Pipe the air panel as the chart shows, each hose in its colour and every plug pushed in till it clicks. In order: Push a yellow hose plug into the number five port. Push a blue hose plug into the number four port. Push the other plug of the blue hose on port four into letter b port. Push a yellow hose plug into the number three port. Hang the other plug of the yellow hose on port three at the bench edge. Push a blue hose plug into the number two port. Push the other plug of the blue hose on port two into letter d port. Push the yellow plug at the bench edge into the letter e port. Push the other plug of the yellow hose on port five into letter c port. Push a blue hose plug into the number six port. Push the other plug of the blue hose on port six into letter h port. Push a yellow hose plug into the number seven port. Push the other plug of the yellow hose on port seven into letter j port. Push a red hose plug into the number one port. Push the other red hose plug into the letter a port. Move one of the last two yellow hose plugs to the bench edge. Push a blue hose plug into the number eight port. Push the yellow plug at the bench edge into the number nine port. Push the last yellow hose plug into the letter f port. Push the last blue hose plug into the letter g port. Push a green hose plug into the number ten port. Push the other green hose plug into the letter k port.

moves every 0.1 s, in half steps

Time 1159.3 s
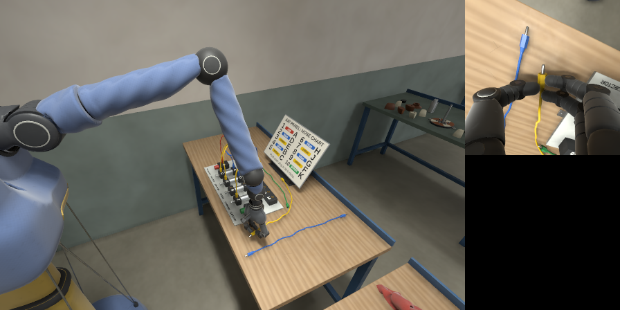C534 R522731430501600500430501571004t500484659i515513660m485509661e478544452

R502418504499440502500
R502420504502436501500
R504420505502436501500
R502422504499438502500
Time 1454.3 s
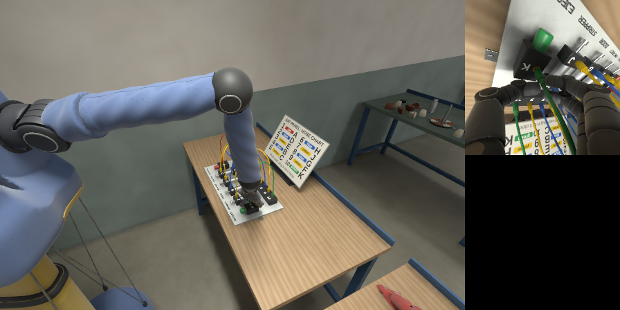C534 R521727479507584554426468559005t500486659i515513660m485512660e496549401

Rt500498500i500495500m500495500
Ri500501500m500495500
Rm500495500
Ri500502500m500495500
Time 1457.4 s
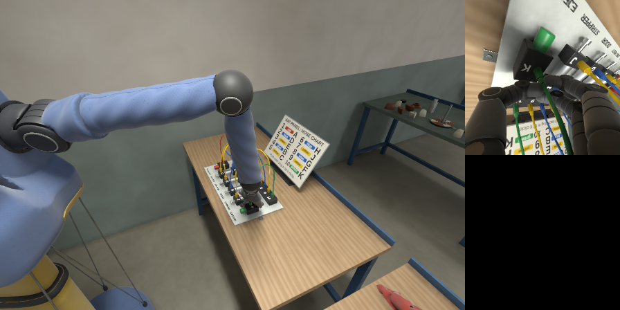C534 R522728480506584554426468559000t500492656i515511660m485499657e496551402

R498508499
R499510497
hold
hold
hold
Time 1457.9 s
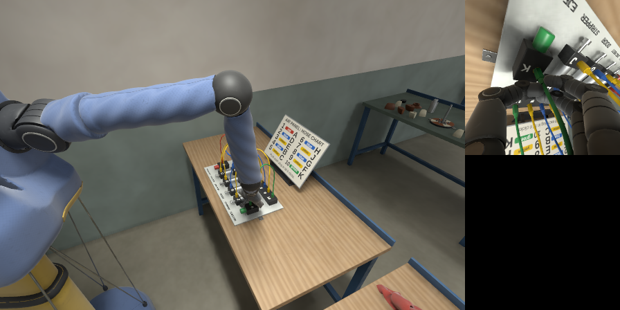C534 R522728480506584554426467559000t500492656i515511659m485499657e496552402

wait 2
Rt500514491i500483491m500491494
Rt500501497i500495496m500504499
Rt500486504i500509500m500515502
Rt500482504i500514501m500522503
Rt500480505i500515502m500521503
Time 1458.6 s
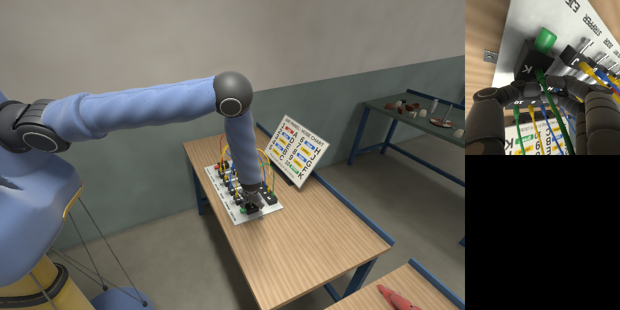C534 R522730479507584554426468559011t500482658i515518659m485512659e496552402

R497498501t500490501i500509501
Rt500497499i500502500
Rt500501500
hold
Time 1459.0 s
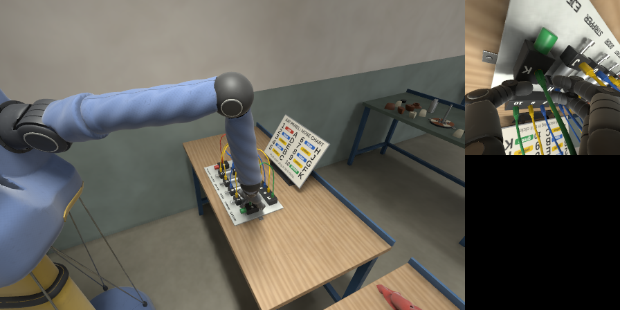C534 R522730480507584554426468559030t500473658i515526660m485525660e496552402

hold
hold
hold
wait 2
R494492493
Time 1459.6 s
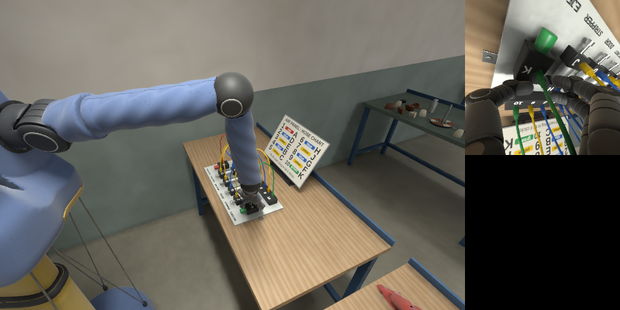C534 R522730480507584554426468559029t500473659i515525660m485525660e496552402

R486484486e499498491
R477472476
R466462466501498498500
R460454453499496497500
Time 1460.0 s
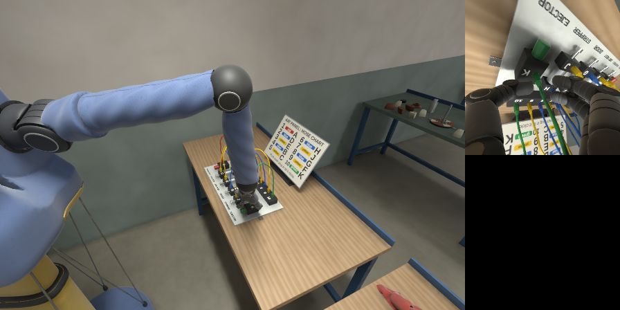C534 R517724474507584554425469558029t500473659i515525660m485525660e495547400

R454448442497494497500
R453444433492494493500
R452446430487496489500
R445448438482496487500
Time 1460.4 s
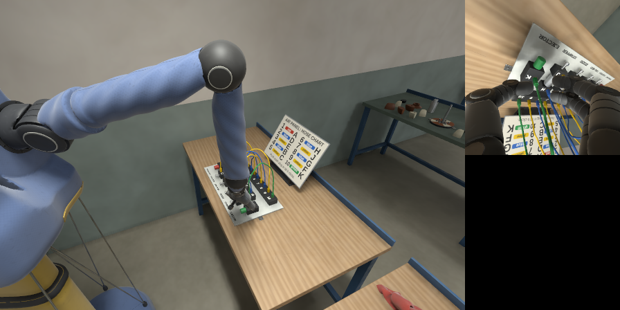C534 R507714461512587549421478558029t500473659i515525660m485525660e491532396

R437450448479496488500
R429450456477496487500
R421452465479496488500
R423456472483498489500
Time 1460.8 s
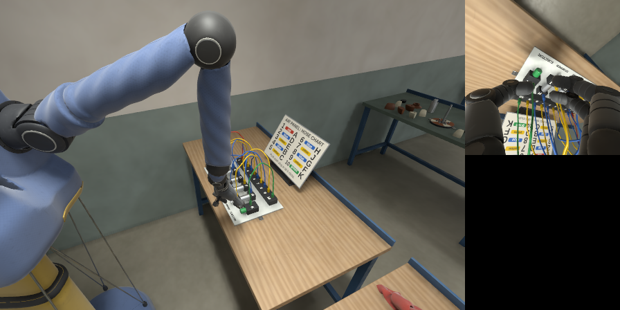C534 R495705453518591537419493558029t500473659i515525660m485525660e485518396

R433464480486498492500
R447472488491498496500
R461480491
R476486495
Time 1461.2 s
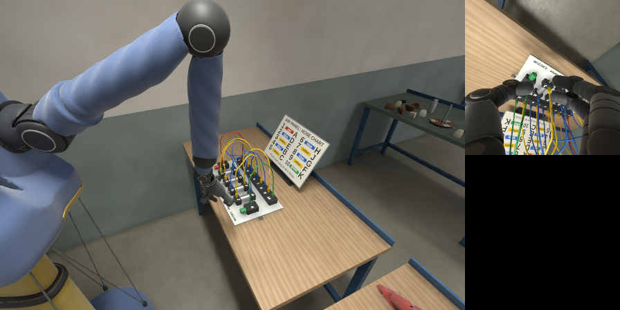C534 R483699449521593531418500557029t500473659i515525660m485525660e482512396

hold
R494498498
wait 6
Rt500498503i500502503m500502503
Rt500485513i500516513m500516513
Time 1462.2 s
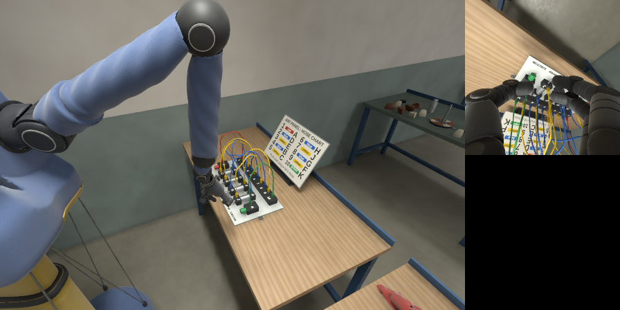C534 R482699449521593531418499557030t500473660i515526661m485526661e482512396

Rt500462520i500540520m500540520
Rt500447514i500550515m500550515
Rt500457505i500542505m500542505
Rt500473498
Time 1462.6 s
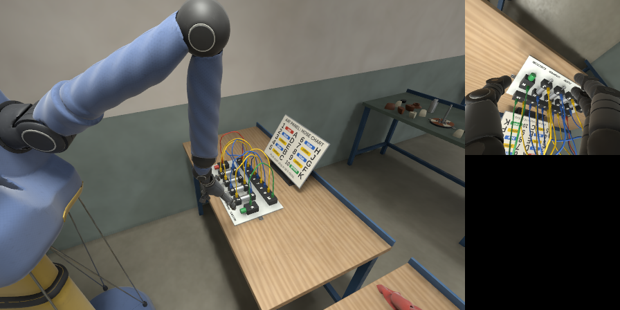C534 R482699449521593531418499557133t500421679i515577681m485577681e482512396

Rt500487497i500514497m500514497
hold
hold
hold
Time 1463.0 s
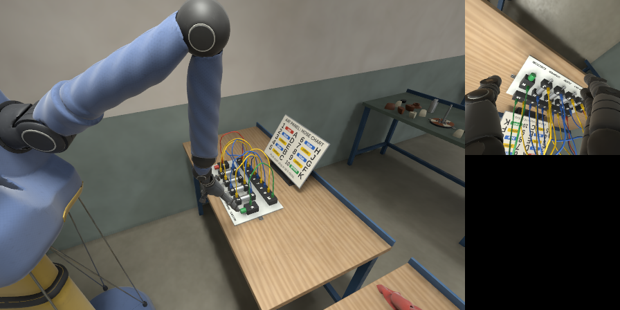C534 R482699449521593531418499557152t500408677i515590678m485590678e482512396

hold
hold
hold
hold
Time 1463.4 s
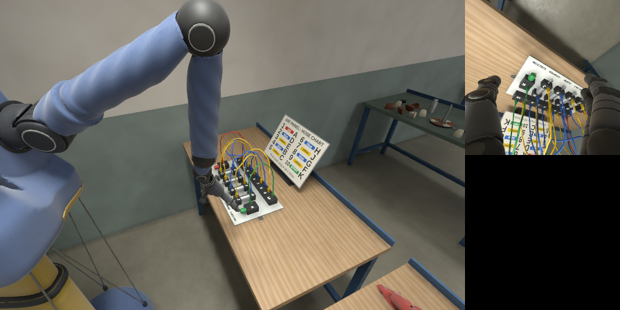C534 R482699449521593531418499557152t500408676i515590678m485590678e482512396

hold
hold
hold
hold
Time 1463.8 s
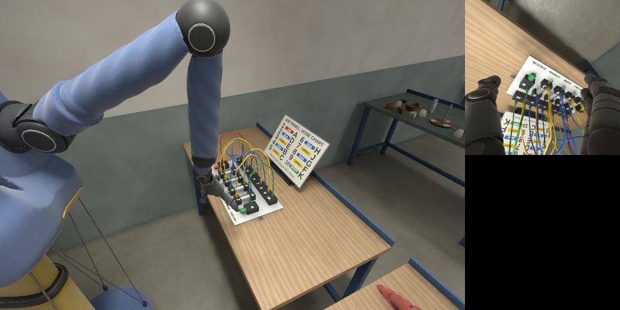C534 R482699449521593531418499557152t500408676i515590678m485590678e482512396

done
